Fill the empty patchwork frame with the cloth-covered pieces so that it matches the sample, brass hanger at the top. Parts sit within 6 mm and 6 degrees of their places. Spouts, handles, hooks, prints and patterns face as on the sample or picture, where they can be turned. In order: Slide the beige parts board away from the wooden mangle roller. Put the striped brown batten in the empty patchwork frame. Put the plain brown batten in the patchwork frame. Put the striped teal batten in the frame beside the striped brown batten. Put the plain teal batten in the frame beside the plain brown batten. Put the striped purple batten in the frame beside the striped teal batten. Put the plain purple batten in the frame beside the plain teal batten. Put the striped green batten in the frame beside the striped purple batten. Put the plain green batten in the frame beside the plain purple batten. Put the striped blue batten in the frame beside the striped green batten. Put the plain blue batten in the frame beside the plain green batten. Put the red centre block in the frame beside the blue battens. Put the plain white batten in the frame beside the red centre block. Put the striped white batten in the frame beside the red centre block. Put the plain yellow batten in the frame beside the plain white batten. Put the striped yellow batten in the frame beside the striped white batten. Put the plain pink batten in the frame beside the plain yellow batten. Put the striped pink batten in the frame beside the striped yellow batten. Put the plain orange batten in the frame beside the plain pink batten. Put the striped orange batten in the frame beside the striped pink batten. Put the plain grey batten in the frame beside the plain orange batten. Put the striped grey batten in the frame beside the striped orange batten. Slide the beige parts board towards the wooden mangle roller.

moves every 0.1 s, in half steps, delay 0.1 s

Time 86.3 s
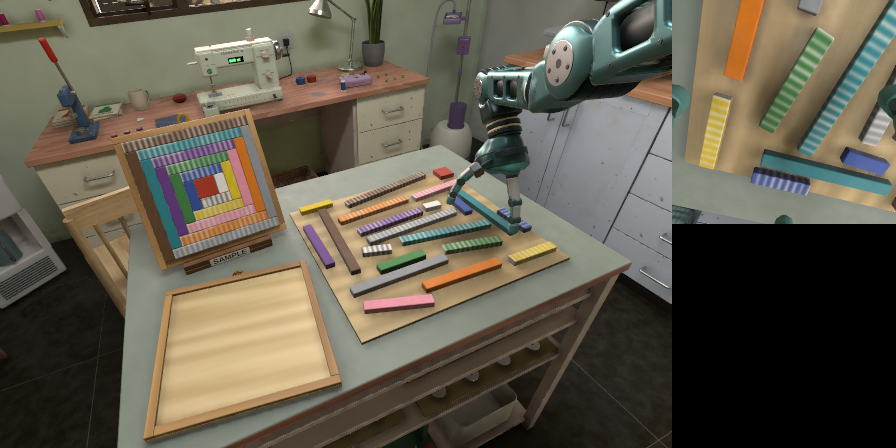C538 R576616412500600500482500598148t500416653i573542653m427542653e577533368

hold
R502502521511504500500t500506500i495497500m505497500
R506504554530508498500t500512500i490494500m510494500
R515504576541518495500t500511500i490494500m510494500
R524502579542528494500t500509500i491495500m509495500
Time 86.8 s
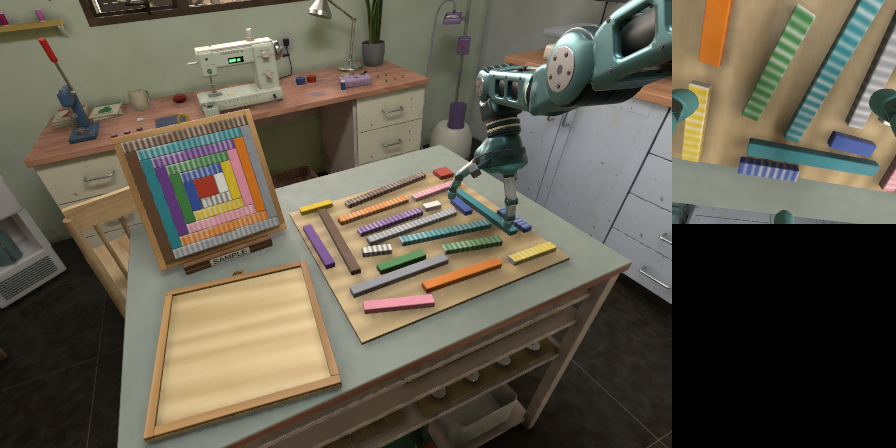C538 R577617419501599513486488598134t500425653i565538653m435538653e577535367

R532498570541538492500t500506500i491495500m509495500
R537494559540544494500t500505500i491495500m509495500
R542490549535548495500t500505500i491495500m509495500
R543488539531550497500t500507500i491495500m509495500
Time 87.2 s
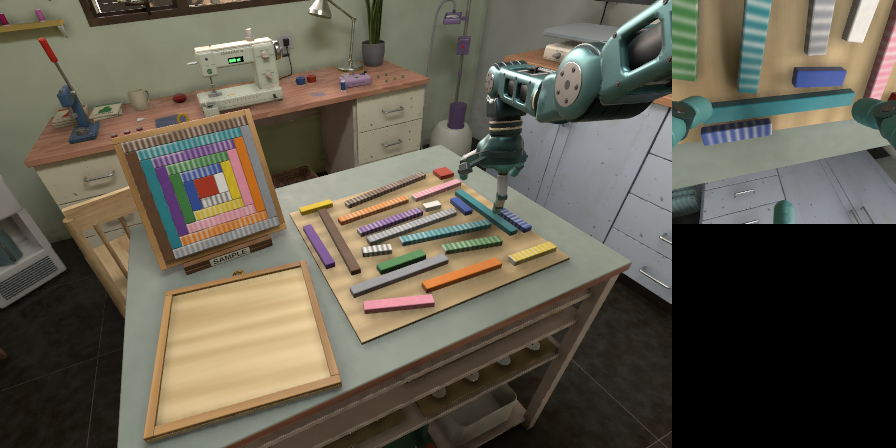C538 R584616434513592538511461591112t500433653i555532653m445532653e580539364

R543490528527552498500t500508500i491495500m509495500
R543490519525552500500t500508500i490494500m510494500
R543490511523552503500t500508500i490494500m510494500
R542490505521552504500t500508500i490494500m510494500
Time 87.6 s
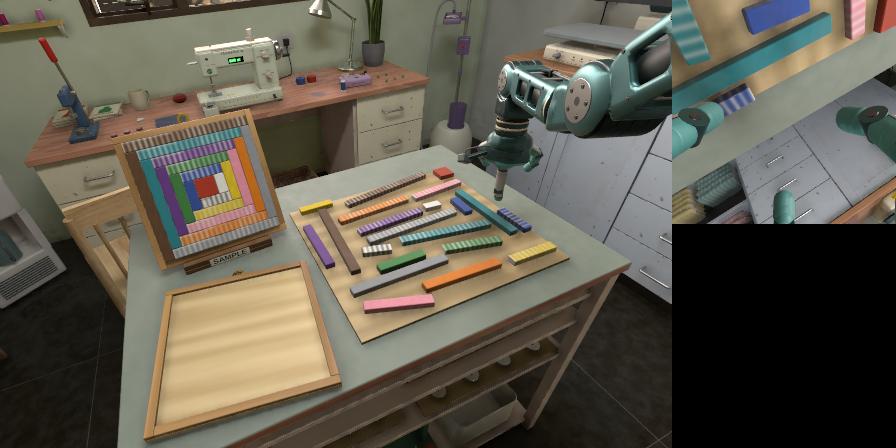C538 R593613439530583546541445573089t500442653i544525653m456525653e582543361

R540492500520552505500t500508500i490494500m510494500
R538492495518552507500t500508500i489494500m511494500
R535494490514550508500t500511500i489494500m511494500
R532496487513550510500t500512500i495497500m505497500
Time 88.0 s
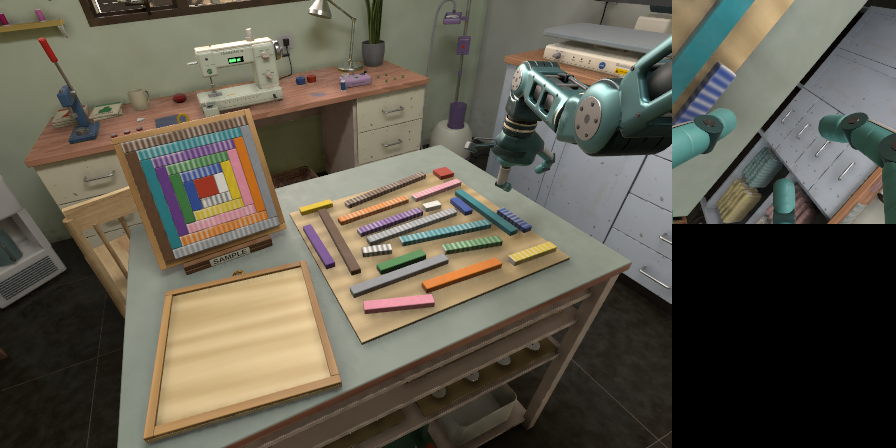C538 R602611439543579544566439545064t500452653i532518653m468518653e585547357

R530496484514552511500t500513500i495497500m505497500
R527496481513552513500t500510499i498499499m502499499
R524498479511550514500t500508498i487493496m513493496
R522500477510550515500t500503500i499499500m501499500
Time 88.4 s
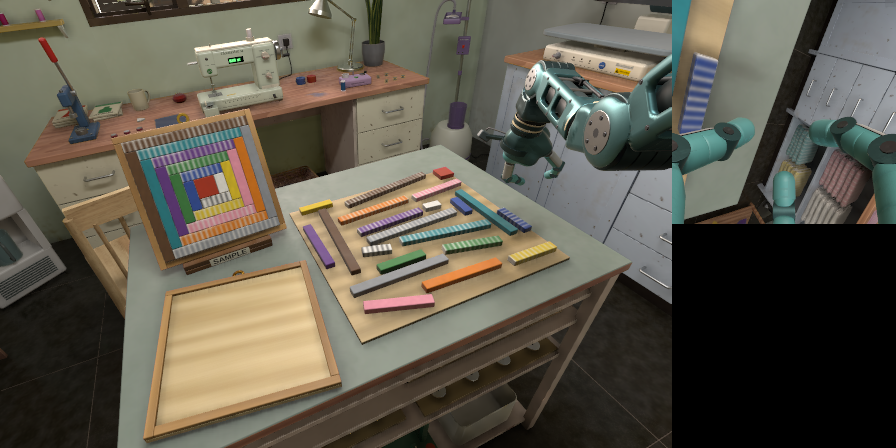C538 R608610435551580532583444508042t500468652i524514652m476514652e587551352

R518502473509550517500t500504499i495497499m505497499
R514502474510550518500t500501501i505503502m495503502
R510502473509550520500
R507502473507548521500i504502501m496502501
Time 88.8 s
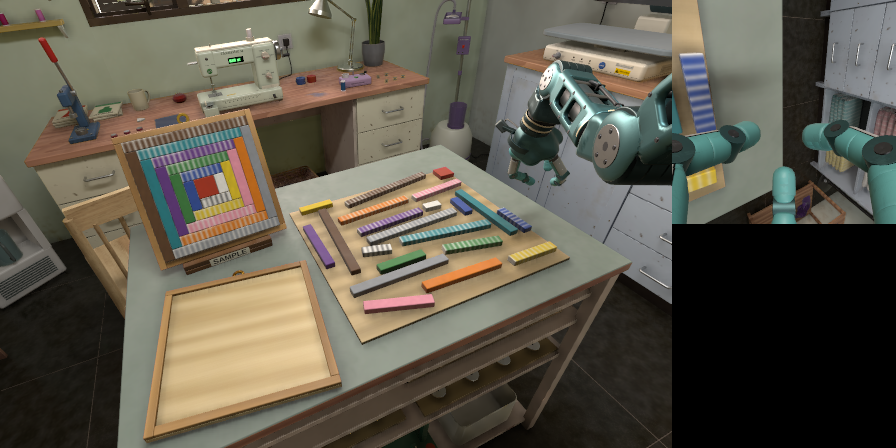C538 R611611430550584521586454479038t500471652i523513652m477513652e589554349

R503502475507548521500
R501504473506548523500
R497504475506546523500
R493502476506546525500
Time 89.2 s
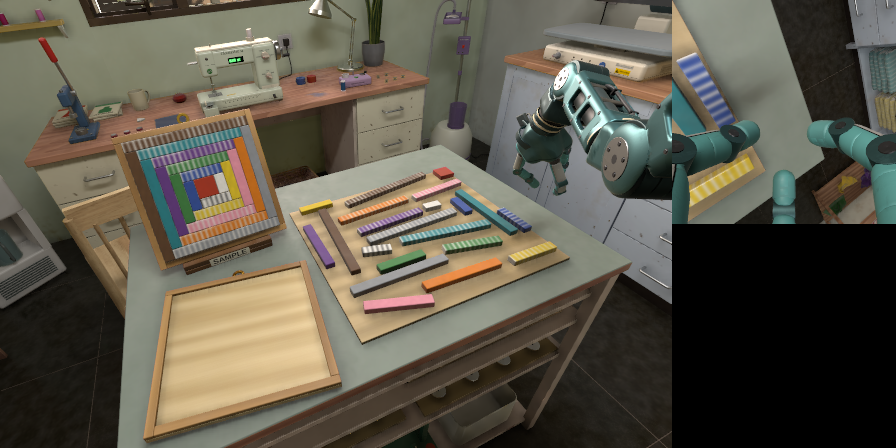C538 R611612423540591508578471445042t500470653i525515653m475515653e590557344

R490500479506546525500
R488500477505546527500
R486500480503544528500
R483498483505544530500
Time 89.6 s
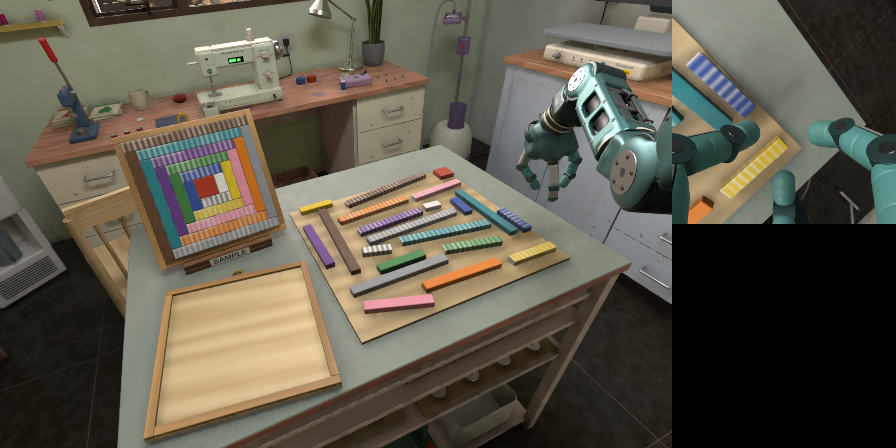C538 R608612419523597501560487421042t500470653i525515653m475515653e591559340

R481496485503542528500
R481494487503536525500
R484494490502528521500
R489494494503522517500
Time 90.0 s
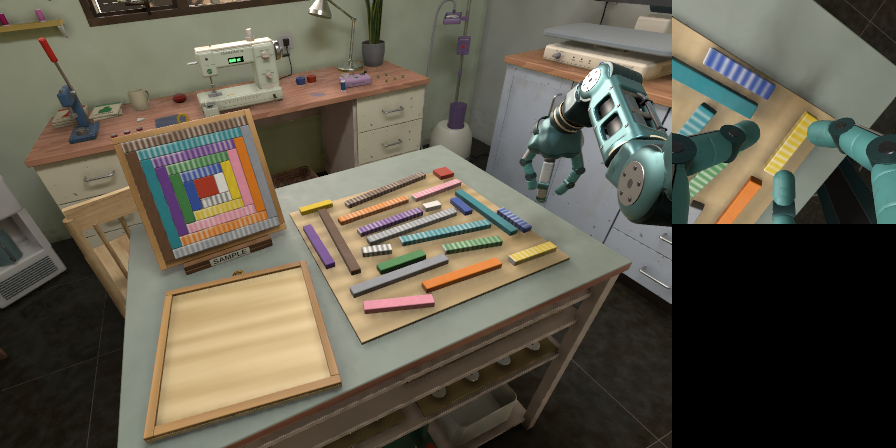C538 R605611416506600500541497409042t500470653i525515653m475515653e592561337

R493496496502514510500
hold
R500500500499500501500
hold
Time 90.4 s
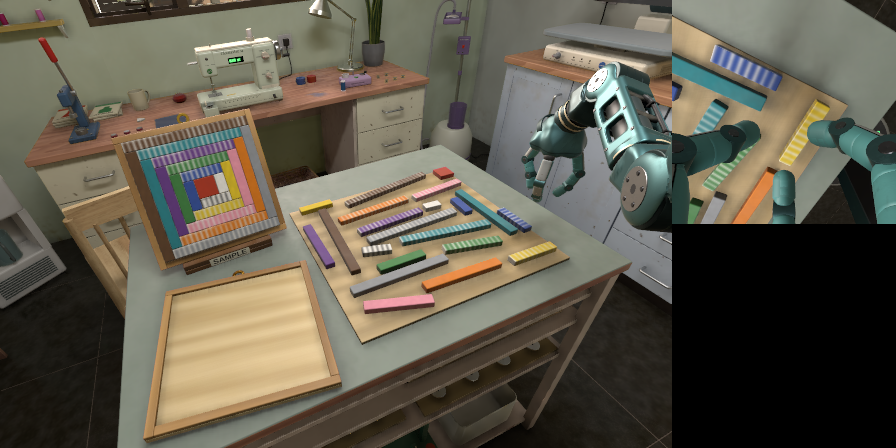C538 R603611416500600500534500406042t500470653i525515653m475515653e592561336

R500500500
hold
B500500503
B501500511
B501500523
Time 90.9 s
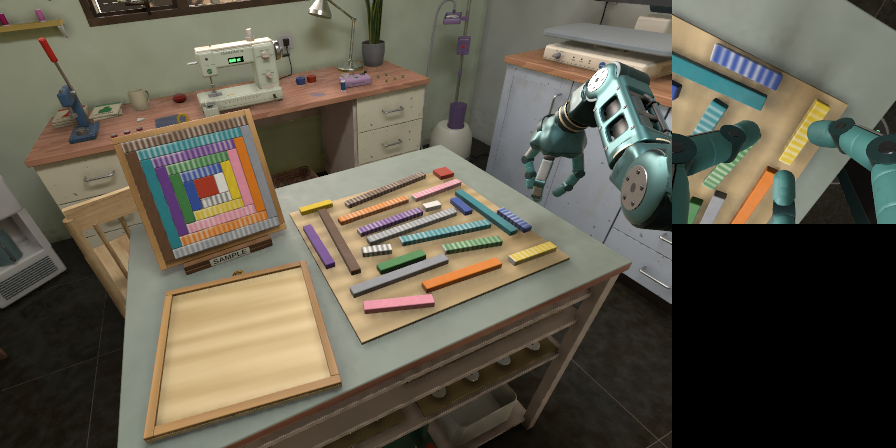C538 R603611416500600500534500406042t500470653i525515653m475515653e592561336

R499500501 B502500536
B502500547
R496500501 B503500556
B504500564
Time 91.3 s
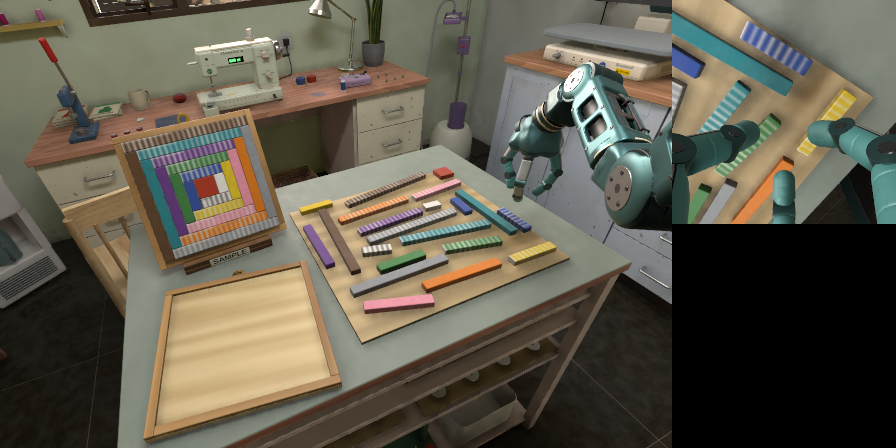C538 R588611418500600500544500410042t500470653i525515653m475515653e584561337

B504500572
B504500578
B504500582
R499500498 B505500584
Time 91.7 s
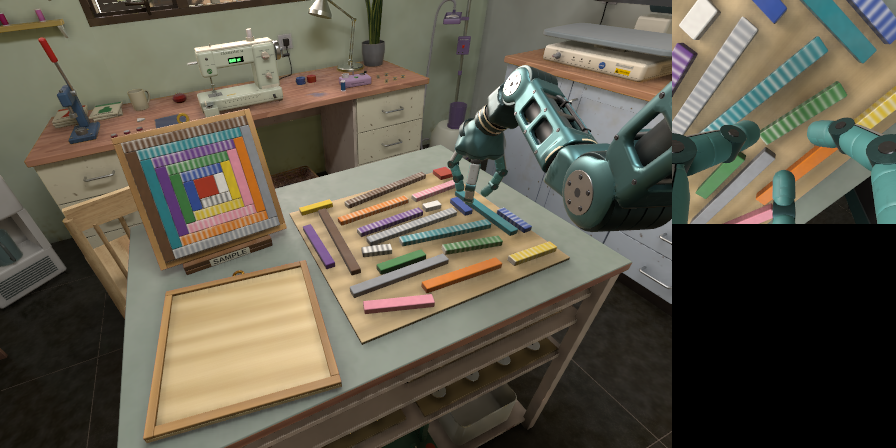C538 R562611417500600500559500419042t500470653i525515653m475515653e575561338

B505500585
B505500584
B505500581
B504500576
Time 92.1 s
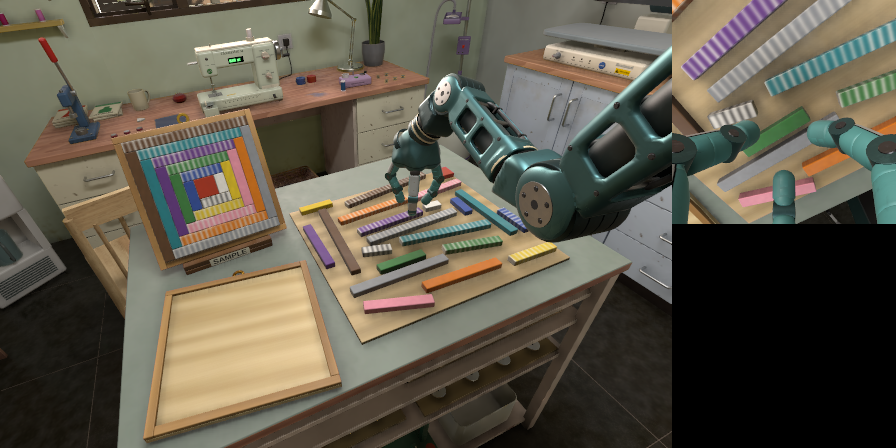C538 R525611408500600500578500438042t500470653i525515653m475515653e557561334

B504500569
B503500561
B503500552
B502500542
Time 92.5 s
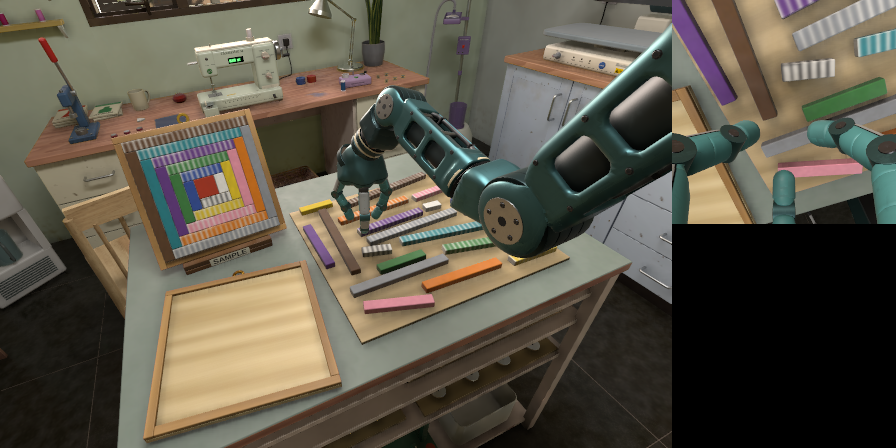C538 R504611397500600500588500452042t500470653i525515653m475515653e549561330

R502500502 B502500531
B502500519
R502498502 B502500508
R502498502 B508500501
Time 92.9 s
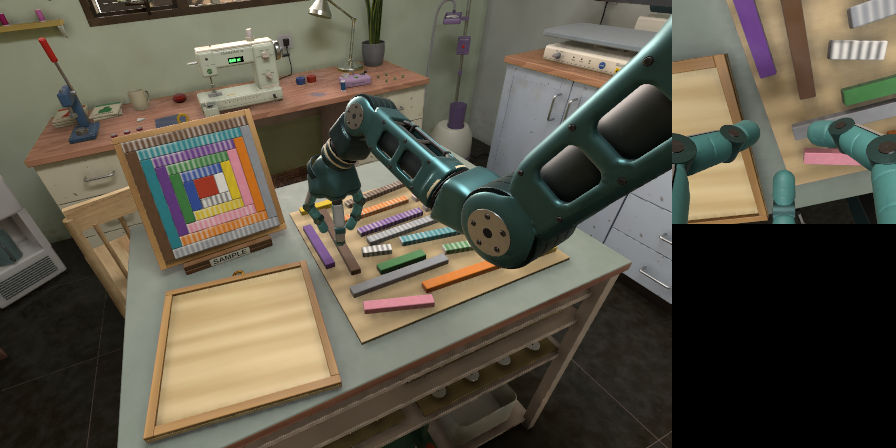C538 R492611389500600500592500461042t500470653i525515653m475515653e543561327

B517500499
B521500500
B514500500
B505500492
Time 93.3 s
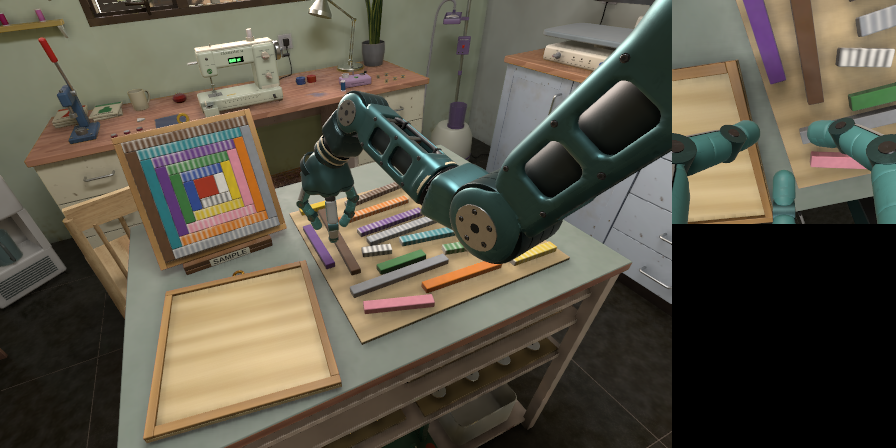C538 R489610392500600500592500461042t500470653i525515653m475515653e539561330

B501500476
R512492494 B501500456
R510496498 B502500440
R502502504 B503500432
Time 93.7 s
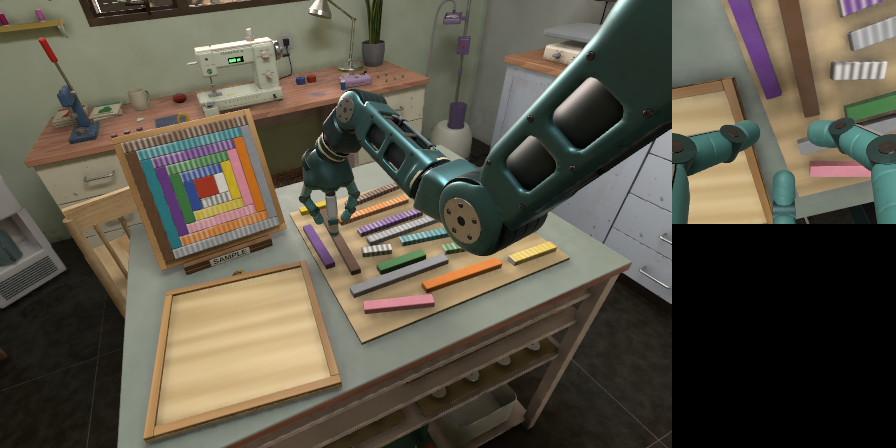C538 R493610398500600500590500456042t500470653i525515653m475515653e540561334

R496506506 B504500432
B504500439
B503500451
B501500468
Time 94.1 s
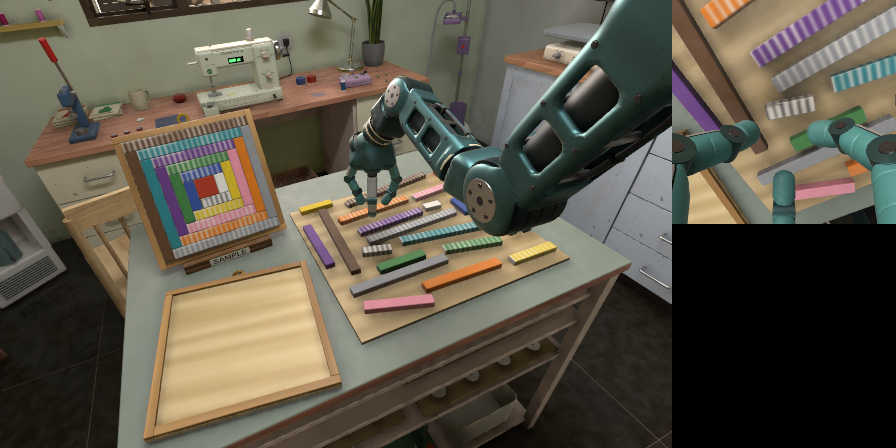C538 R516611415500600499579500438042t500470653i525515653m475515653e550561341

R501496496 B500500486
R495498497
hold
R496502501
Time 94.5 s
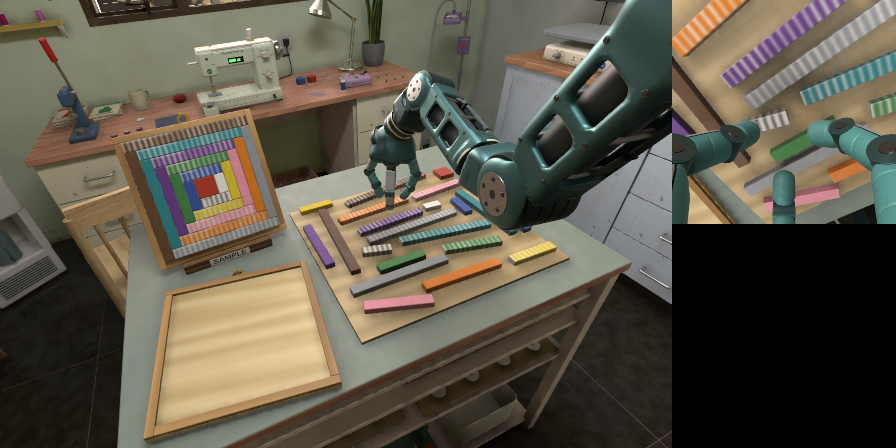C538 R522610416500600500576500435042t500470653i525515653m475515653e552561342

hold
hold
hold
E490497
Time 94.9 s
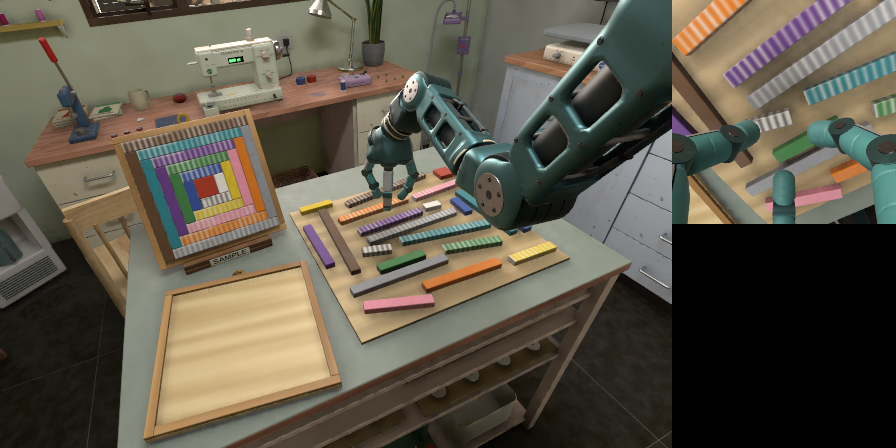C538 R521611416500600500576500435042t500470653i525515653m475515653e552561342

E465489
E431479
E398469
E377463
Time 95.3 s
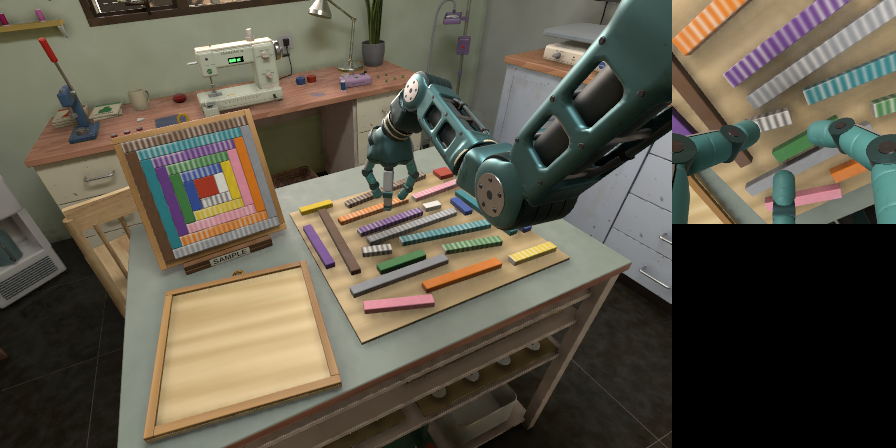C538 R521611416500600500576500435042t500470653i525515653m475515653e552561342

E373461
E387466
E418475
hold
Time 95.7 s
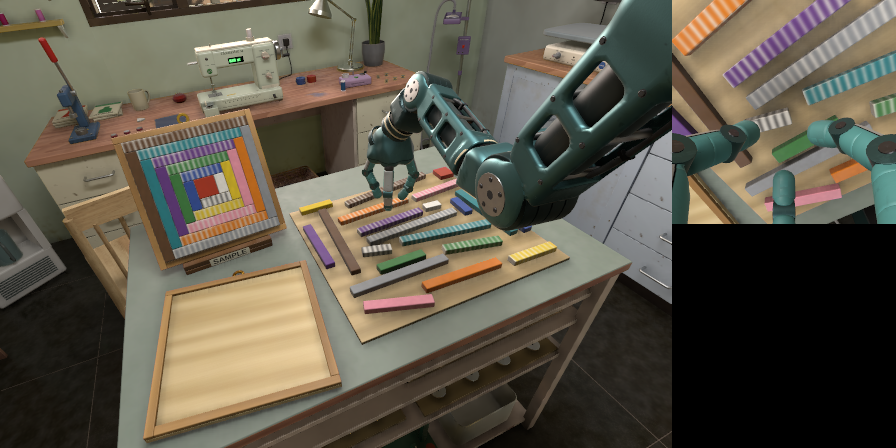C538 R521611416500600500576500435042t500470653i525515653m475515653e552561342

hold
hold
hold
hold
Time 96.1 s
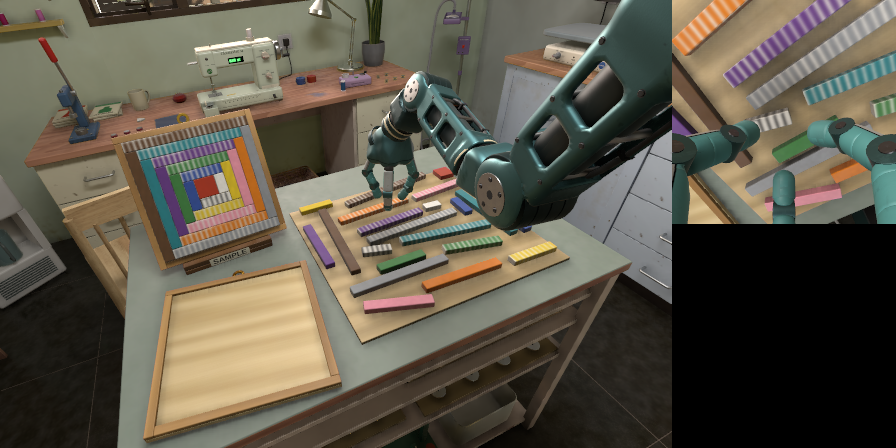C538 R521611416500600500576500435042t500470653i525515653m475515653e552561342

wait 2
Rt500504500i499500501m500500501
Rt500517501i500500504m500500504
Rt500538497i498499508m502499508
Rt500554487i491495507m509495507
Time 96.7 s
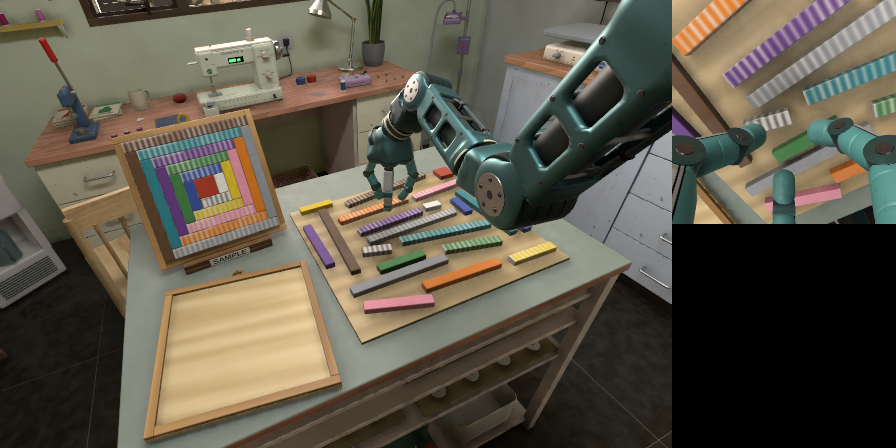C538 R521611416500600500576500435036t500480654i526515655m474515655e552561342

Rt500547482i490494504m510494504
Ri491495501m509495501
Ri495497500
Rt500501499i496498499m504498499
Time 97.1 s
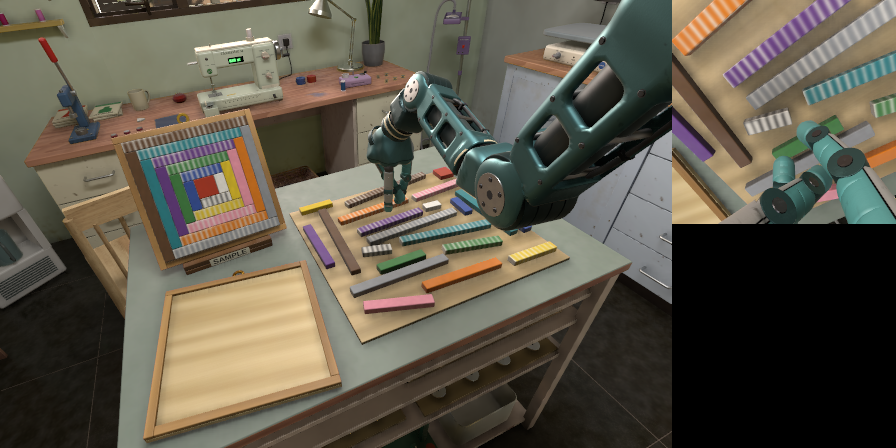C538 R521611416500600500576500435032t500533637i518510662m482510662e552561342

Rt500494505i489494490m510494490
Rt500482511i495497475m505497475
Rt500471515i503502459m500500459
Rt500474511i509505464m491505464
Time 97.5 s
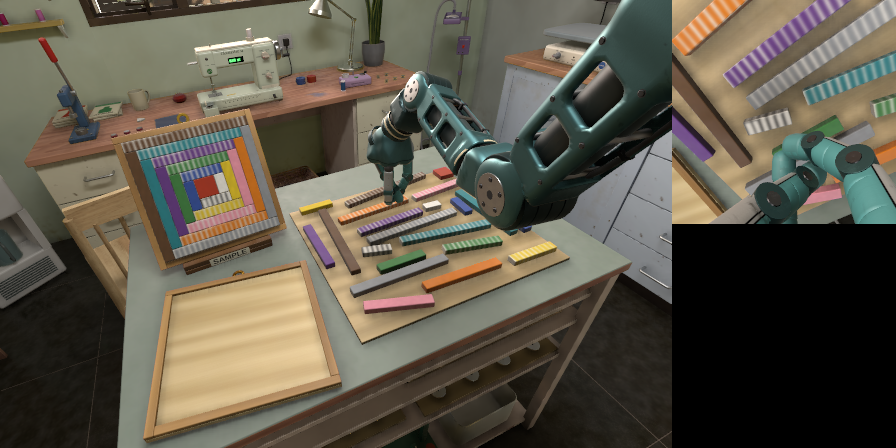C538 R521611416500600500576500435013t500524642i509505639m491505639e552561342

Rt500478510
Rt500482510i501500484m501499483
Rt500493503i502501494m497502497
Rt500497501i502501497m498501497
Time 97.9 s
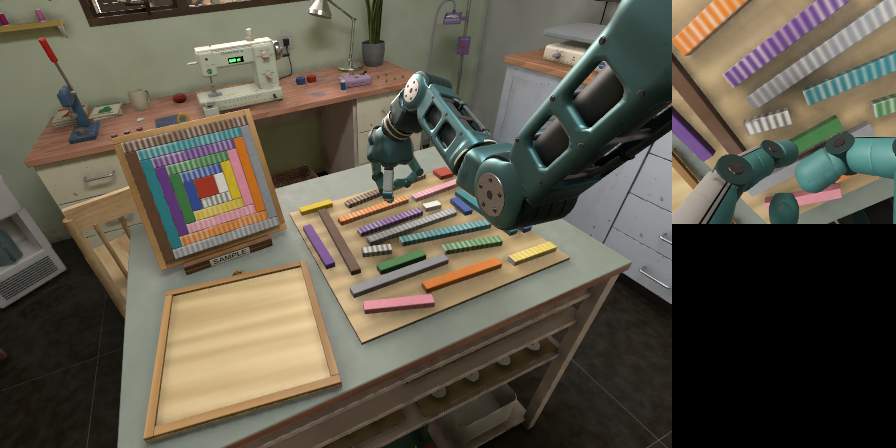C538 R521611416500600500576500435009t500503652i516509613m485509614e552561342

R499494506t500497501
R498486515503502502500
R495470532506506501500
R495456548510508503500
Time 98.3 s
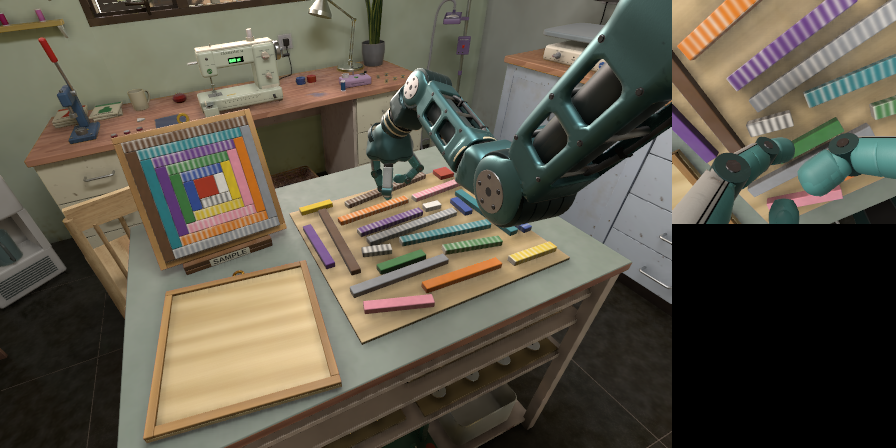C538 R521608419499600502575502434010t500500653i517510613m483510613e551560344

R493442563512510503500
R493436572514512504500
R490430577516512505500
R490428580517512507500
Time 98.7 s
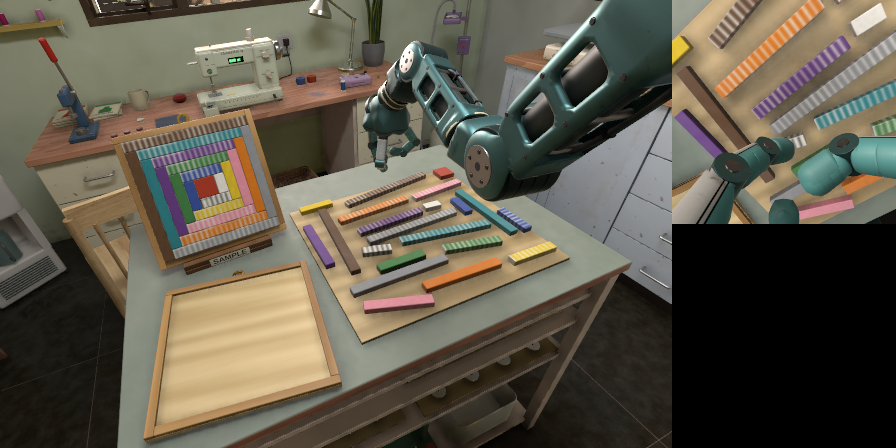C538 R519597432497599510570509430010t500500653i517510613m483510613e550556350

R491428578517512507500
R491428578515512506500
R491430578515512506500
R491430578515512506500
